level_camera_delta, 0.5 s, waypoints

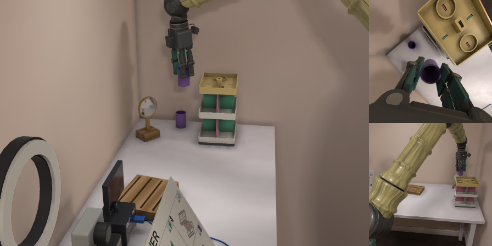R -5 501 1621, 9 99 5, 45 0 -89, 40. Base. Camera 765, 0 40 92, 100 0 0

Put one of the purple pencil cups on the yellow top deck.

R579448479500458500498 B500500500
